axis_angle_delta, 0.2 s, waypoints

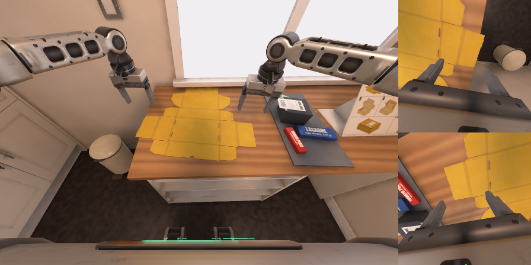R 504 -207 965, 1 5 -100, 10 99 5, 90. L 549 239 965, -1 -4 -100, 10 99 -5, 90. Base. Head 0 52. Camera 115 0 1309, 62 0 -79, 0 -100 0

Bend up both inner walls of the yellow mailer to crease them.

right position: 0.0 -1.2 -6.8; rotation: 0.15 -0.53 0.84 1.0
left position: 0.2 1.0 -6.8; rotation: -0.91 0.31 -0.29 0.5
